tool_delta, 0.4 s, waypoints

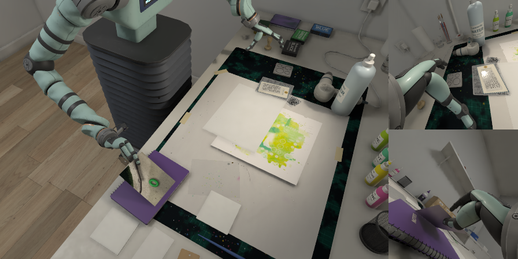R -185 701 441, 60 53 -60, 38 -85 -37, 12, tips 12 22 105, 13 57 105, 5 36 61. L 279 662 948, 5 93 -37, -100 3 -7, 81, tips 13 31 89, 18 -110 90, 4 -111 91. Camera 776, -1 78 63, 100 1 0

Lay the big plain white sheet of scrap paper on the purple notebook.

R500502497500500500501t500499500i500500500m500501501 L500500500t499500500i500499500m500501501
